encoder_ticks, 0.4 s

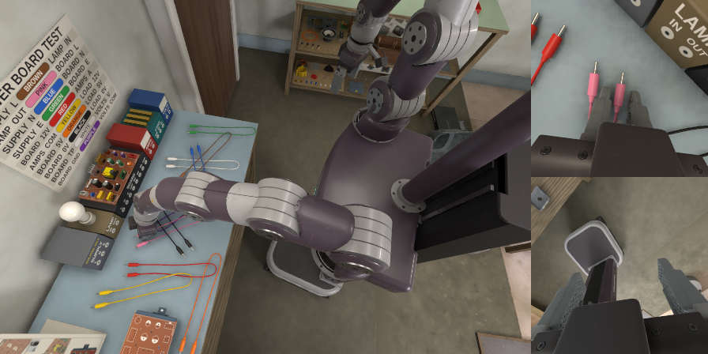R joints 52 0 6 146 0 27 -32, 190 -354 294, 0 0 -100, -34 -94 0, 94. L joints 7 80 18 43 -42 25 75, 635 322 19, 30 32 -90, 72 -69 -1, 23. Torso joints 828. Base. Camera 194 350 872, 15 -42 -90, -92 -39 4
2640,2051,2121,3710,2044,2356,1685,94,2127,2953,2247,2535,1575,2337,2901,23,828,0,0,2048

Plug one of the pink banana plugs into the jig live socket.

2640,2052,2122,3710,2044,2356,1686,94,2127,2952,2248,2535,1574,2337,2901,0,828,0,0,2048
